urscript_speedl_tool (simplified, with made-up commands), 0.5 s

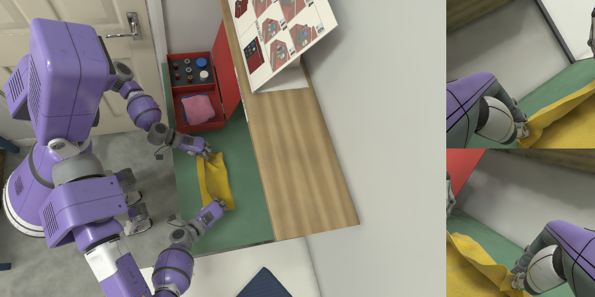R 89 1059 181, 33 82 47, 69 -55 47, 0, tips 14 40 125, 21 52 126, 3 50 127, -13 47 121. L 42 1059 366, 53 84 -13, -84 54 7, 0, tips 14 -44 124, 22 -51 126, 6 -48 124, -13 -47 121. Base. Camera 1113, 10 93 36, 99 -11 0

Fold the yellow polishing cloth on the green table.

right: speedl(in_tool([0.004, -0.014, 0.000, -0.02, 0.00, -0.01]), a=5)
right: rq_move(255)
right: set_thumb([0.000, 0.000, 0.000])
right: set_index([0.000, 0.000, 0.000])
right: set_middle([0.000, 0.000, 0.000])
right: set_ring([0.000, 0.000, 0.000])
left: speedl(in_tool([0.003, 0.023, 0.007, 0.08, 0.00, -0.01]), a=5)
left: rq_move(255)
left: set_thumb([0.000, 0.000, 0.000])
left: set_index([0.000, 0.000, 0.000])
left: set_middle([0.000, 0.000, 0.000])
left: set_ring([0.000, 0.000, 0.000])
set_base([0.000, 0.000, 0.000])
